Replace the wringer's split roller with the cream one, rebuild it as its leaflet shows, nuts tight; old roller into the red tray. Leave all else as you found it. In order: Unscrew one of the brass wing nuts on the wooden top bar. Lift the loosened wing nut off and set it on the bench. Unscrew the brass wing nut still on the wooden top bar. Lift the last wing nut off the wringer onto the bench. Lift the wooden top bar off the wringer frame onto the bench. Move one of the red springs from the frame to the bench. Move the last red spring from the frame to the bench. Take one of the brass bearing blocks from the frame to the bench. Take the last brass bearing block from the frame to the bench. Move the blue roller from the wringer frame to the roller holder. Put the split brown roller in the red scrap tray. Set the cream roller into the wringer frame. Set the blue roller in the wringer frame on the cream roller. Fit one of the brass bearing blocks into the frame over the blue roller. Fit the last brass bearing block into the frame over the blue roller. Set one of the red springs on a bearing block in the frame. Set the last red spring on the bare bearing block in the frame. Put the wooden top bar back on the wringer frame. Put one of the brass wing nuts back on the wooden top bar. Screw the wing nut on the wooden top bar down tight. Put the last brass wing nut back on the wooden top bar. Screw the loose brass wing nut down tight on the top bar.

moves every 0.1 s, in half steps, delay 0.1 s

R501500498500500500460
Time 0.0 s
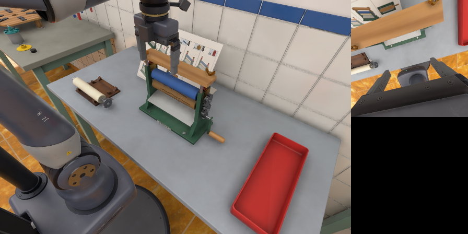C547 R487567369500600500578500437110e431509307

R509498501500500500460
R524498504501500498460
R547498510501500498460
R567498516500500500460
R583498520500500500463
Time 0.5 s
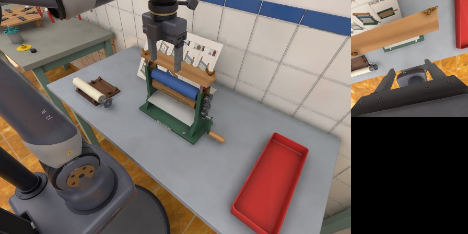C547 R496566371500600500578500437073e436509312

R590500520500502500500
R589500519
R584500518
R568500514
R547500510
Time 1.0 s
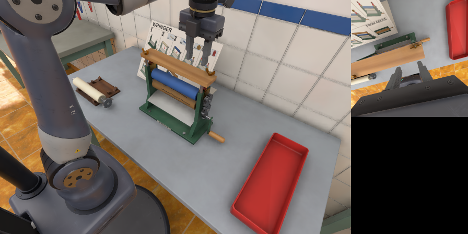C547 R519566376499600500577500436045e453512325

R525500505
R509500501
hold
R498498499
hold
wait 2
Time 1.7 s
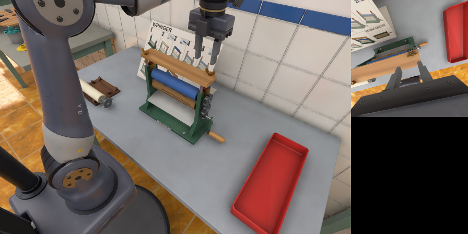C547 R522566377500600500577500436045e455513326

R499498497
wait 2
R498504499
R493528500500498500500
R490552501500496500500
R491556499
R498542499
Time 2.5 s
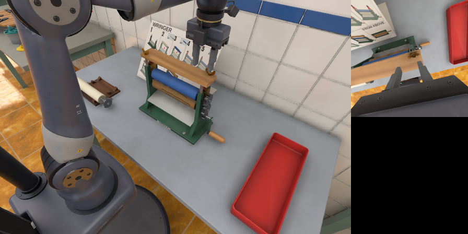C547 R521575377500600500578500438045e454512326

R515524503500502500500
R530508508500506500500
R534500518500510500500
R528500526500510500500
R522500536501508498500
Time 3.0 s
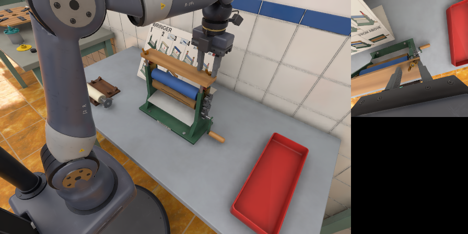C547 R527578381500600500574500433045e460515330

R509500537501508498500
R489498534503508499500
R475498527502508501500
R468498512500510500500
R465498495500510500500
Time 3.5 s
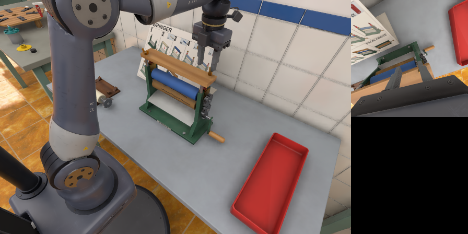C547 R524578389500600500568500427045e461516333

R466498479500508500500
R470498473500508500500
R482498469500510500500
R500498464500510500500
R516498465499510502500
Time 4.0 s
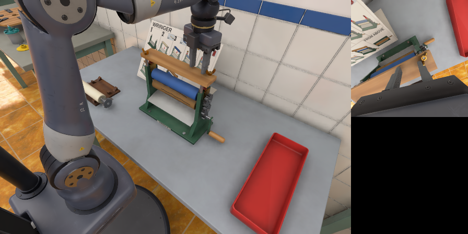C547 R519578382501600500562500422044e455513327

R526500472499510502500
R536500490500510500500
R538500508500508500500
R537500520500508500500
R534500525500508500500
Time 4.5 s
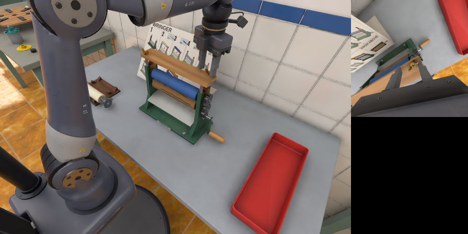C547 R527578381499600500555501417045e461515330

R519500532501508498500
R500498536501508498500
R482498531501508498500
R472498524500510500500
R465498505500510500500
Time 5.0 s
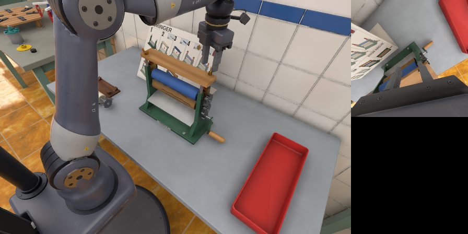C547 R527578389500600500548500412045e463517334

R463498490500508500500
R466498479500508500500
R472498474500510500500
R489498466500510500500
R507498464500508500500
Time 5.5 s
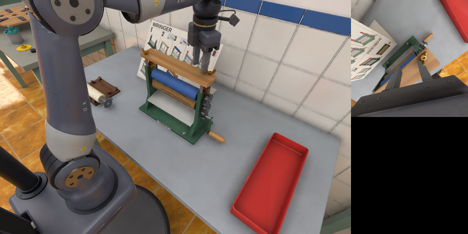C547 R520578384500600500540500409044e456513329

R523500470500508500500
R532498481500510500500
R539498495500510500500
R540500508500508500500
R538500518500508500500
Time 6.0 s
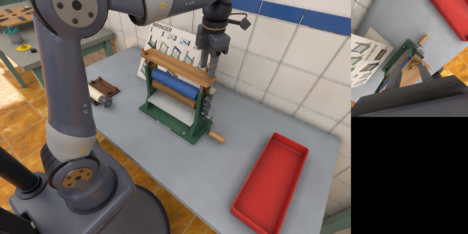C547 R528578381500600500533500405045e461515330

R528500526500510500500
R509500533500510500500
R494500534501508498500
R479498527501508498500
R468498515500508500500
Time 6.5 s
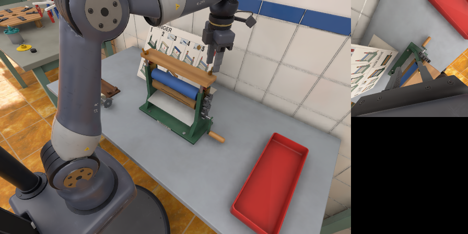C547 R530578389500600500524500403045e465518335

R461498500500508500500
R460498492500508500500
R467498480502510501500
R482498469502510501500
R498498463500508500500
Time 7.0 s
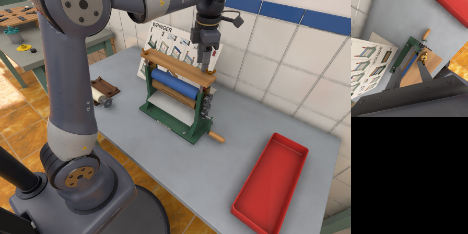C547 R522578386500600501516501401044e458514331

R510498463500508500500
R525498473500510500500
R538500487498510499500
R543500497498510499500
R543500505500508500500
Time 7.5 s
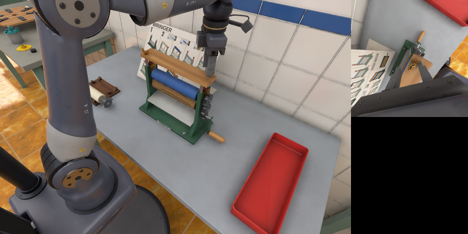C547 R529578381500600500507500400045e461515330

R532500517500508500500
R518500531500508500500
R501498534500508500500
R489498534501508498500
R474498524501510498500
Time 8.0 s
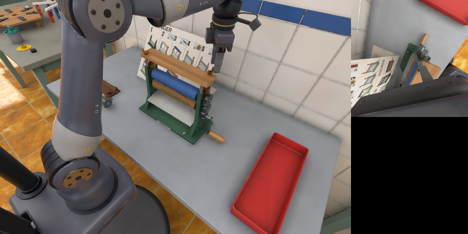C547 R532578388500600500500500400045e466519336

R464498510500510500500
R461498498502508501500
R462498492502508501500
R474498478500510500500
R487498465500510500500
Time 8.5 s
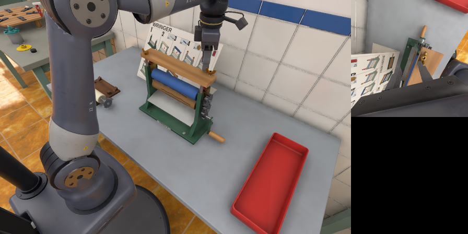C547 R524578388500600500491500400044e460515332

R504498462500510500500
R513500463499508502500
R511500469
R503498473500502500500
R500498483
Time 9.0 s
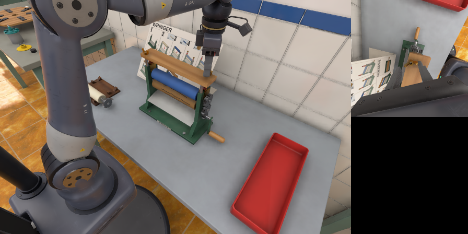C547 R525578379500600500485500401045e458514328

R504498493
R513500499
R516500498
R511500498
hold
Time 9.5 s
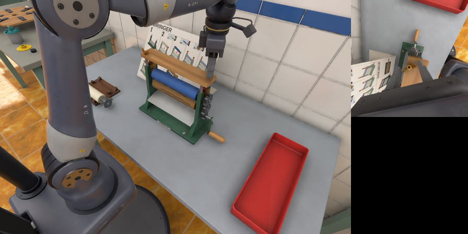C547 R528578379500600500485500401045e460515329

hold
hold
R498498499500500500460
R498498499500500500460
R500498500500500500462
hold
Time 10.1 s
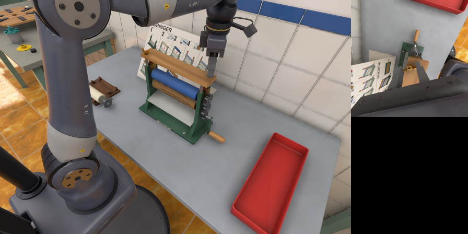C547 R528578379500600500485500401034e460515329

R500498500500478500500
R500498500500438500500
R500498500501410498500
R500496500501404498500
R500496500500402500500
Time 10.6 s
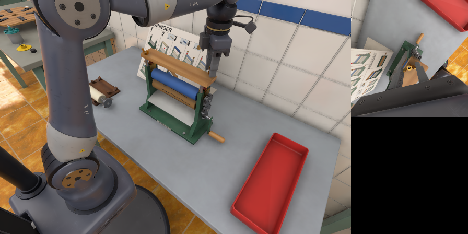C547 R528578378500600500533500406034e460514329

R500494500500402500500
R500494500501402498500
R500494500501402498500
R499496497498426499500
R499498497500464500500
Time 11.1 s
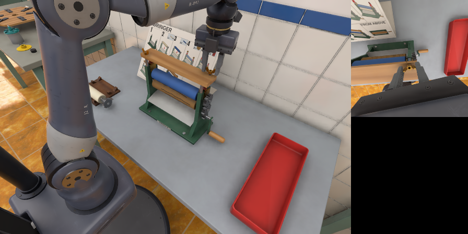C547 R528577378500600500595500468034e460514329

R500498500500490500500
hold
hold
R499490497
R499478497
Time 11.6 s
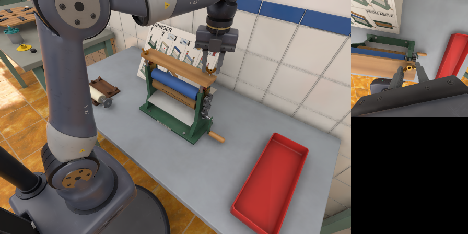C547 R528577379500600500597500477034e460515329

R499468497
R497466493
R491480474
R486498452
R480514429
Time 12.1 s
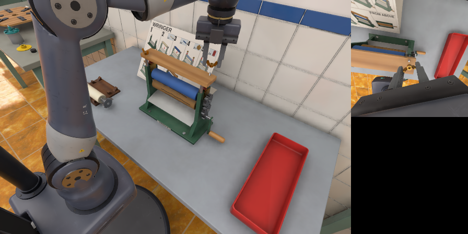C547 R527570375500600500597500477034e457513325

R475526416
R473544414
R478558422
R480572433
R483582443
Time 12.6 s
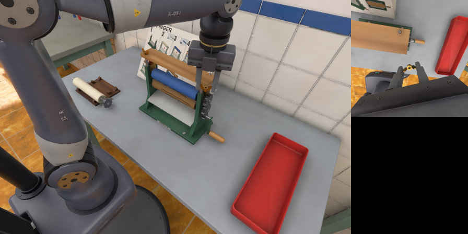C547 R521582354500600501597500477034e446510316

R487588455
R488594463
R490596472
R494598477
R497600483
